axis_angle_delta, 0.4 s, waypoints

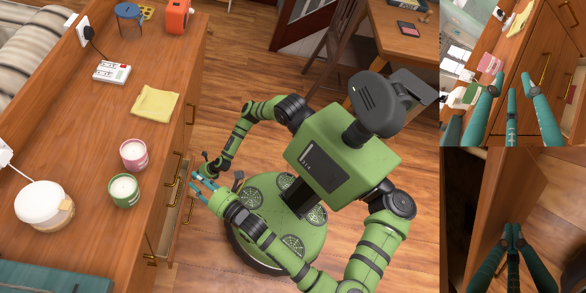R 300 -413 86, 39 -38 -84, -92 -24 -32, 2. L 472 -200 627, 13 -97 -21, -91 -4 -41, 34. Camera 713 75 1383, -41 -37 -83, -79 59 13

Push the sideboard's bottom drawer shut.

right position: 4.3 -4.3 0.5; rotation: -0.72 -0.69 -0.04 6.5; gripper: 0.0
left position: 0.0 0.0 0.0; rotation: -0.55 0.77 -0.32 0.5
